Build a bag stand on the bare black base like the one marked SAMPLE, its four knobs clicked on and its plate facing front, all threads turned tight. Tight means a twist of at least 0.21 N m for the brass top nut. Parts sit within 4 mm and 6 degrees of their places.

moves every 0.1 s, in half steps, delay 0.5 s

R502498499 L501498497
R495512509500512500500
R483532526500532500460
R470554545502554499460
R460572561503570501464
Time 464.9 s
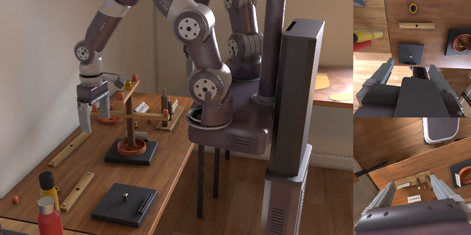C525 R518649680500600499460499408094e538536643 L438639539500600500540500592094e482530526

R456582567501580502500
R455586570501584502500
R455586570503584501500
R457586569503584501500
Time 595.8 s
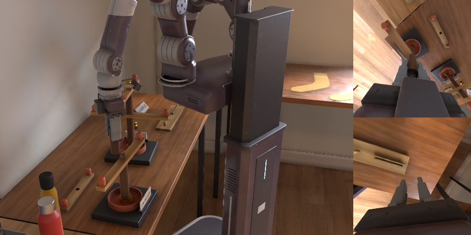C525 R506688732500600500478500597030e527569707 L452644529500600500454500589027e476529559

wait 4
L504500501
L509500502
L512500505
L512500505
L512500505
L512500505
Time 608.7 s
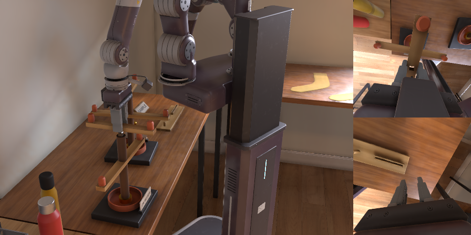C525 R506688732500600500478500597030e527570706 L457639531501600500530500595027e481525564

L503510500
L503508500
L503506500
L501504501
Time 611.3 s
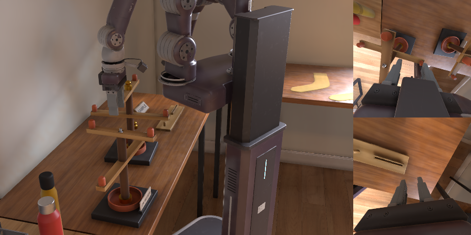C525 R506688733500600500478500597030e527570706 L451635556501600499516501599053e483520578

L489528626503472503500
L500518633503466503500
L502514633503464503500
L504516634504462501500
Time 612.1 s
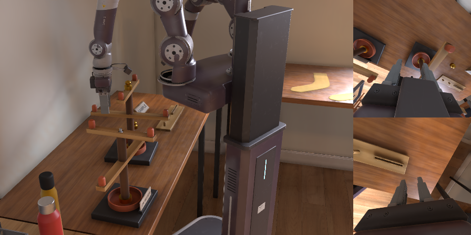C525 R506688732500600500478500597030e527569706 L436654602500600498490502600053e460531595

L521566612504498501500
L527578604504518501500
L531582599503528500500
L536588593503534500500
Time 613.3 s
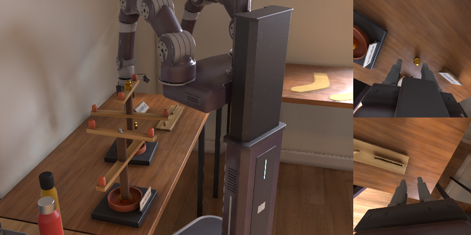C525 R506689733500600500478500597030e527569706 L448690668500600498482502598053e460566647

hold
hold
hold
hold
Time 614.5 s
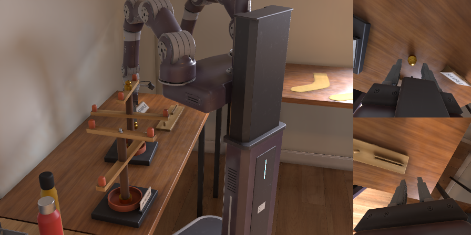C525 R506688733500600500478500597030e527569706 L451698673500600500487500599053e462576653

L506534500
L504542498
L501540499
L501530499
L501520499
L501510499
hold
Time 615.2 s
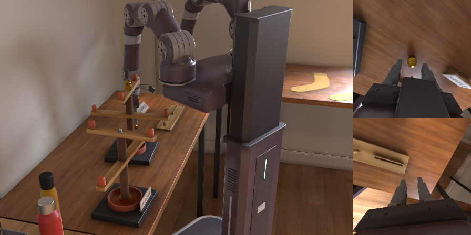C525 R506688733500600500478500597030e527569706 L451703673500600499487501599053e462579654

hold
L500500497500500500460
L500500497500500500460
L501498499500500500461
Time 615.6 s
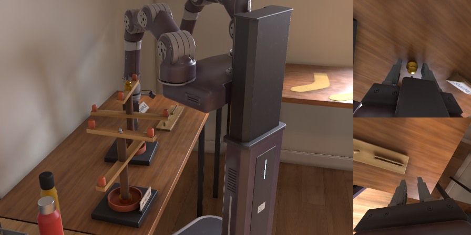C525 R506688733500600500478500597030e527569706 L452709673500600499487501599053e462585655

L501498499
hold
hold
L501464499501492501500
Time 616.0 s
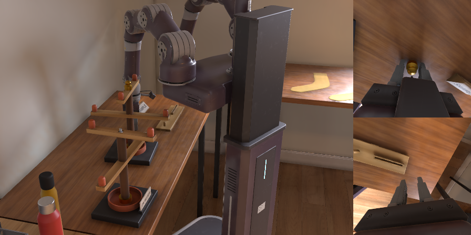C525 R506688733500600500478500597030e527569706 L451710673500600500487500599029e462586655

L500428497501480501500
L498392496500464500500
L497374492499452499500
L492364479499446499500
L487368461499444499500
L476380437500444500500
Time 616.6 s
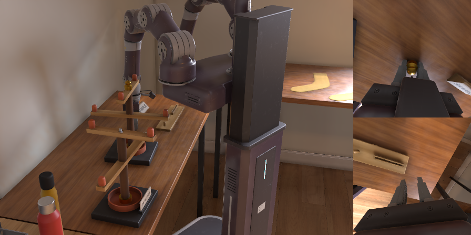C525 R506689733500600500478500597030e527569706 L452708673500600500485500599029e462584654

L468396416499444499500
L462418397499444499500
L457436384499444499500
L454454376497444500500
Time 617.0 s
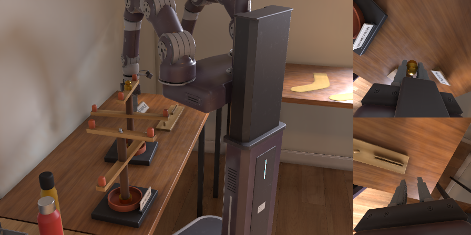C525 R506689733500600500478500597030e527569706 L451684672500600500456500590029e465562648

L452462372497442500500
L454468370497442500500
L457470370497444500500
L466472365497444500500
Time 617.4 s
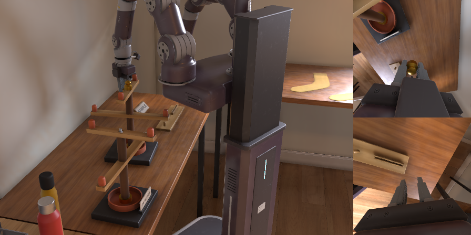C525 R506688733500600500478500597030e527569706 L445662656500600501425499566029e464542631

L476470364497444500500
L492468364497444500500
L507468362497444500500
L523468363496444502500
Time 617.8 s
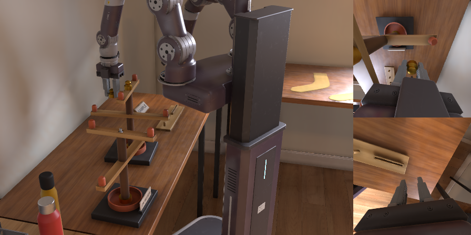C525 R506688732500600500478500597030e527569706 L435654631500600501405500531029e461534613

L537468365497442500500
L551470371497442500500
L563472376496444499500
L569472378497444497500
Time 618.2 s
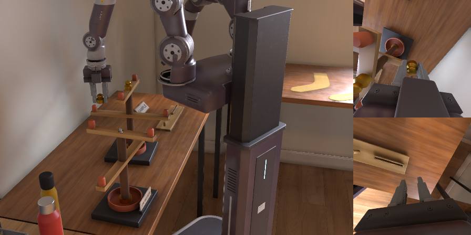C525 R506688732500600500478500597030e527569706 L429648604501600502400501492029e462530597

L572470381497444497500
L572472381497444497500
L573476382497446497500
L568480388497448497500
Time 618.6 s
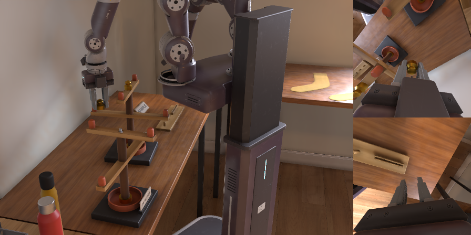C525 R506688732500600500478500597030e527570706 L436642577499600502412500453029e470525583

L561486401497454497500
L548496425499464499500
L533504449499476499500
L516504474499486499500
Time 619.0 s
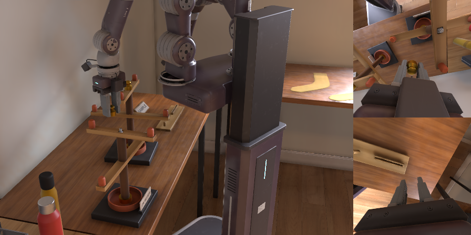C525 R506688732500600500478500597030e527570706 L449637552499600501437501423029e481522575

L505502491
hold
L503498500
hold
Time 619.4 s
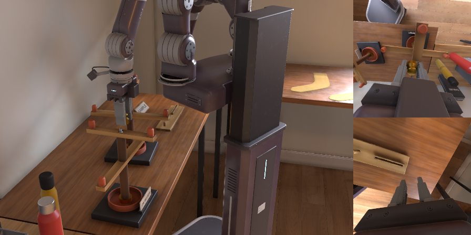C525 R506688732500600500478500597030e527570706 L461635533499600501465501406029e485523568

hold
hold
hold
hold
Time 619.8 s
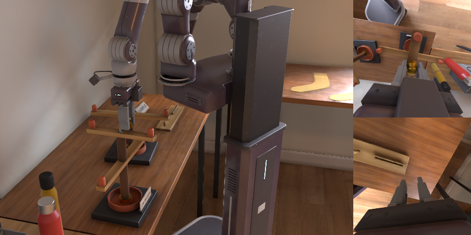C525 R506688732500600500478500597030e527570706 L463636529500600500470500404029e485524566

L501498501
hold
hold
L501498501
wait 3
L503498500
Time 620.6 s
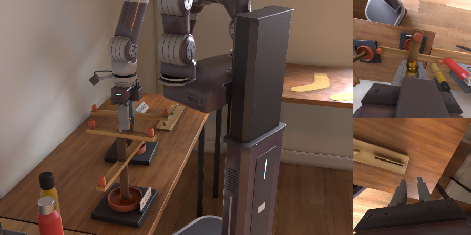C525 R506688732500600500478500597030e527570706 L463636530500600500470500404029e485524566

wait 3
L480502506e495510509
L464506513499500499500
L471506511
L487504505
L501506501
L503504500
L503504500
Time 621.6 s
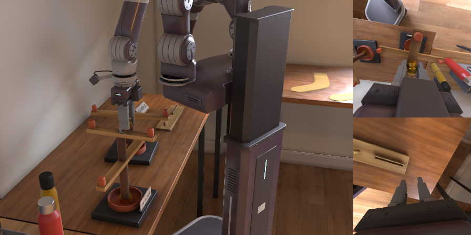C525 R506688732500600500478500597030e527570706 L462636530500600500470500404029e485524566

L503506500
L503506500
L503506500
hold
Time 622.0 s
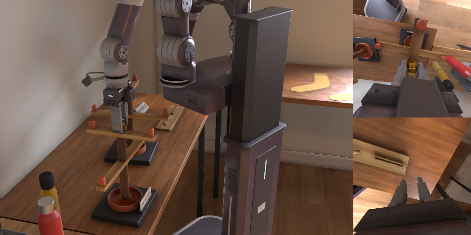C525 R506688732500600500478500597030e527570706 L457638531501600500470500404029e482526566

hold
hold
L503502500500548500500
L503502500500596500500
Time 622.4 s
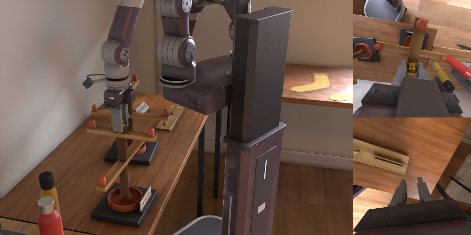C525 R506688732500600500478500597030e527570706 L458639531501600500470500404029e482526565

L503502500500620500500
L501502501501622499500
L501502501501624499500
L503502500501622499500
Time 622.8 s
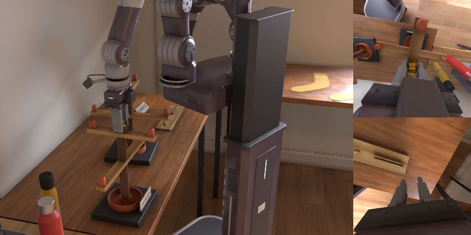C525 R506688732500600500478500597030e527570706 L458639531500600500468500405029e482526565

L503502500501622499500
L503502500501622499500
L504502501501624499500
L504502501501622499500
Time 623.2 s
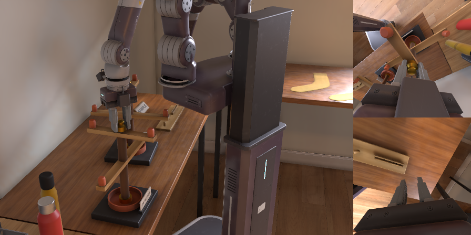C525 R506688732500600500478500597030e527570706 L458639531500600500408500461029e482526565

L504502501501622499500
L503502500501622499500
L503502500501622499500
L501504501500622500500
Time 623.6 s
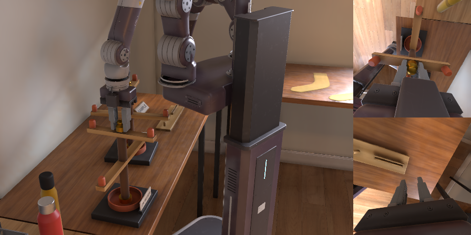C525 R506688732500600500478500597030e527570706 L457639531500600500411500545029e482526565

L501504501500624500500
L503502500500622500500
L503502500501622499500
L503504500501622499500
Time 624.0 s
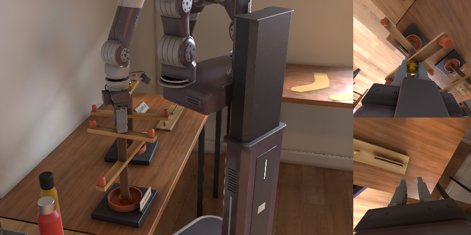C525 R506688732500600500478500597030e527570706 L458639531500600500477500597029e482526565

L501504501500622500500
L504504501500624500500
L504504501501624499500
L503504500501614499500
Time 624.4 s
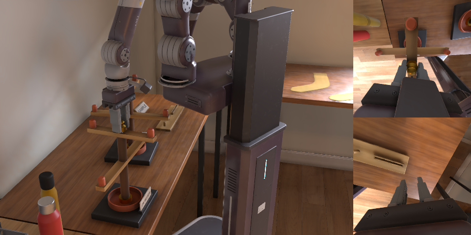C525 R506688732500600500478500597030e527570706 L458639531500600500559500580029e482526565

L503502500500574497500
hold
L503502500500506500500
hold
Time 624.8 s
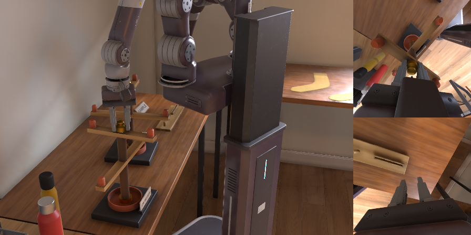C525 R506688732500600500478500597030e527570706 L458639531500600500600500506029e482526565

hold
L501498499500500500500
hold
hold
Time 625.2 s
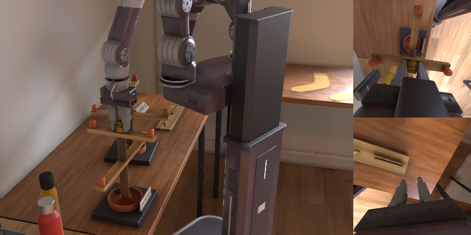C525 R506688732500600500478500597030e527570706 L457639531500600500593500464029e482526565

hold
L503500500500500500510
L503500500500500500509
L503498500500496500500
L501500501499462499500
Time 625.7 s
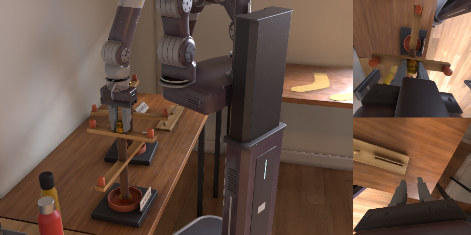C525 R506688732500600500478500597030e527570706 L457639531500600500593500463029e482526565

L501502501500414497500
L501502501500386500500
L503500500500378500500
L503500500500378500500
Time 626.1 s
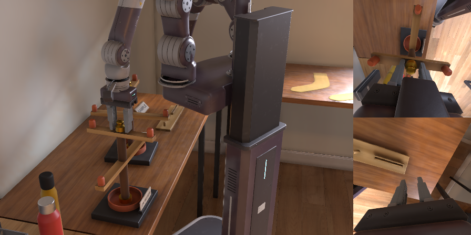C525 R506688732500600500478500597030e527570706 L458639531500600500593500463038e482526565

L503498500500376500500
L501498501500378500500
L501498501500378500500
L501500499500378500500
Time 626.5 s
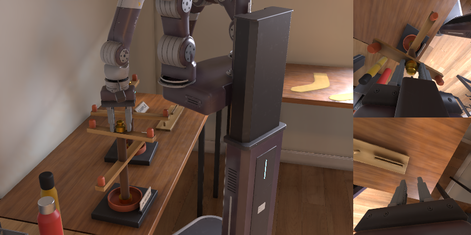C525 R506688732500600500478500597030e527570706 L458640531501600500599499513038e482527565

L501500499500378500500
L503498500500380500500
L501498501500378500500
L501498501500378500500
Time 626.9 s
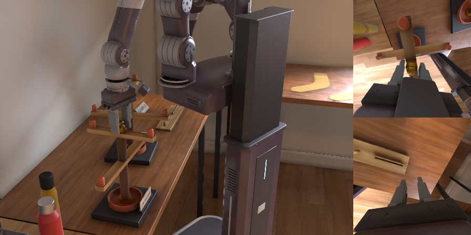C525 R506688732500600500478500597030e527570706 L458640531501600500553500585038e482527565

L501500499499376499500
L501500499499378499500
L501498501499378501500
L501498501499378501500
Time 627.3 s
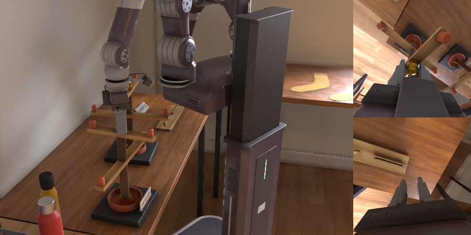C525 R506688732500600500478500597030e527570706 L458640531500600500469500595038e482527565

L503498500500378500500
L501498499500378500500
L501498499499378501500
L503500500499378501500
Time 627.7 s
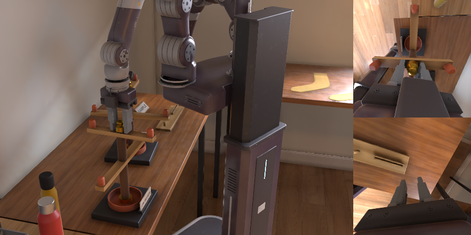C525 R506688732500600500478500597030e527570706 L458640531501600500407501536038e481527565

L501500501500376500500
L501498501500376500500
L503498500500378500500
L503498500499378501500
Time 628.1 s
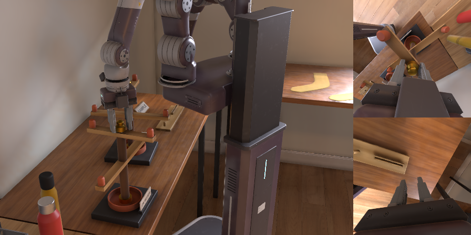C525 R506688732500600500478500597030e527570706 L458640531501600500412501452038e482527565

L501500499499380501500
L501500501500408500500
L501498501500446500488
L500498500500478500500
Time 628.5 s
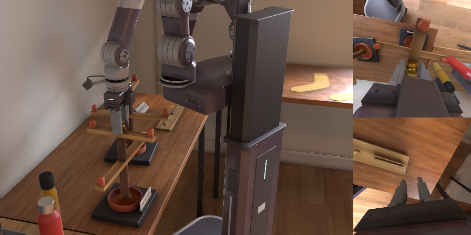C525 R506688732500600500478500597030e527570706 L458640531501600500481500402038e482527565

L501498499
hold
L503498500500504500500
L503500500500540500496
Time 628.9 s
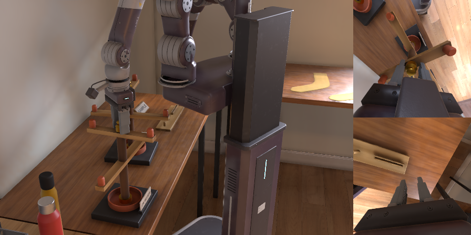C525 R506688732500600500478500597030e527570706 L458640531500600500558500418038e482527565

L503500500500588500500
L501500501500616500500
L501500501500622500500
L503500500500624500500
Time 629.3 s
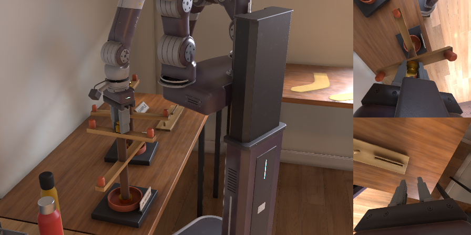C525 R506688732500600500478500597030e527570706 L458640531500600500565500424029e482527565

L503500500501624499500
L503500500501624499500
L501500501501624499500
L501500501503624500500
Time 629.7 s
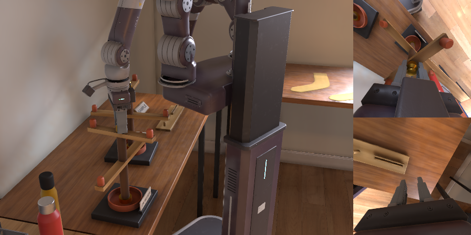C525 R506688732500600500478500597030e527570706 L458640531500600500519500402029e482527565

L503500500501624499500
L503500500501624499500
L503500500501624499500
L503500500501598499500
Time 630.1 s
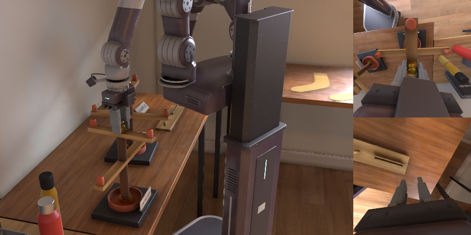C525 R506688732500600500478500597030e527570706 L458640531500600499436500423029e482527565

L503500500500566500500
L503500500500546500500
L503500500500542500500
L501500499500542500500
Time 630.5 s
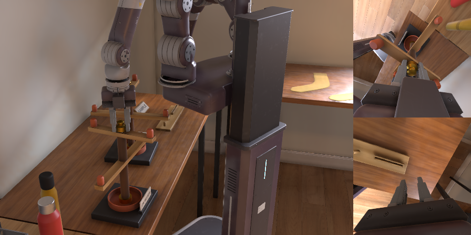C525 R506688732500600500478500597030e527570706 L458640531500600500400500501029e482527565

L500500500500542500500
L501500501500566500500
L503500500500598500500
L503500500500620500500
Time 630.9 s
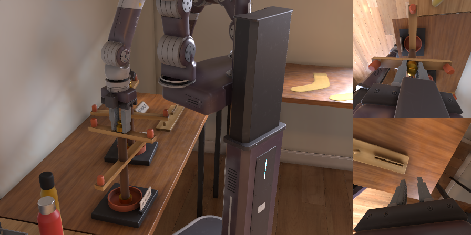C525 R506688732500600500478500597030e527570706 L458640531500600500415500553029e482527565

L501500499501624499500
L501500501501624499500
L501500501500624500500
L503500500500624500500
